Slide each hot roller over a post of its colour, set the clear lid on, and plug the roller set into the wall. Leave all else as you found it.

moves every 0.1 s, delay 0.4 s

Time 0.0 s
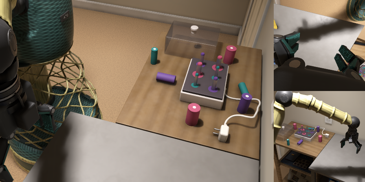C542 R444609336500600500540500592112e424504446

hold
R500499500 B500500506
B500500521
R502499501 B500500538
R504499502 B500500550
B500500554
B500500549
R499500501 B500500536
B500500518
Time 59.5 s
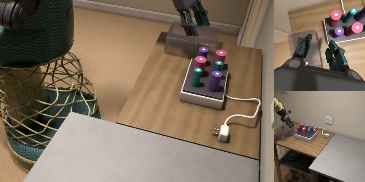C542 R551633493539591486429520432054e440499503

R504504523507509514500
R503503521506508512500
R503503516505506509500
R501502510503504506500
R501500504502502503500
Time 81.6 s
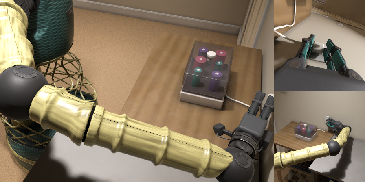C542 R580636394554502584502400501039e435604370

R498499502500500500500
hold
R498499502
hold
hold
R499499501500500500500
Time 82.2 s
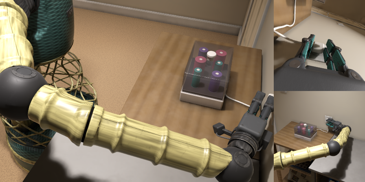C542 R580636394555502583502400501039e434604369

hold
hold
hold
R500499501
hold
hold
hold
R499499501500500500523
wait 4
R495499495
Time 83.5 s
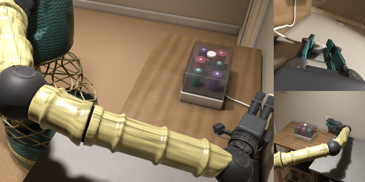C542 R580636394555502583502400501053e434604369

R488498488
R479493483
R471486483
R467480485
R468478489
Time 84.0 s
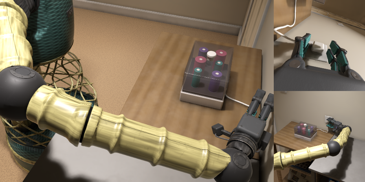C542 R578636391555502583502400501062e432604368

R475481493
R482485496
R490491499
hold
R500499501
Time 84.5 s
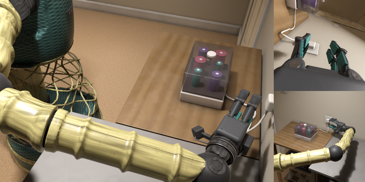C542 R562627384556502583502400501062e415601363

hold
hold
hold
hold
hold
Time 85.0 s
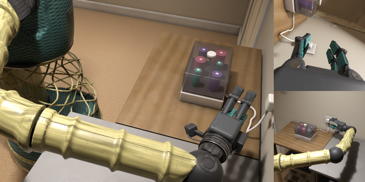C542 R559625383555502583502400501062e413601363

hold
hold
hold
hold
hold
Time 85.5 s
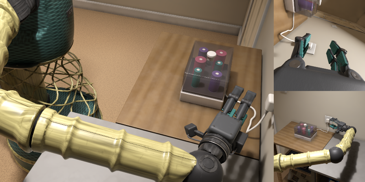C542 R559625383555502583502400501062e413601363

hold
hold
hold
hold
hold
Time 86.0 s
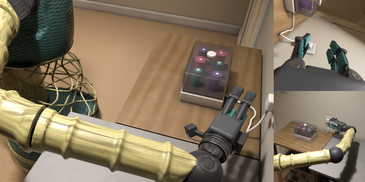C542 R559625383555502583502400501062e413601363

done
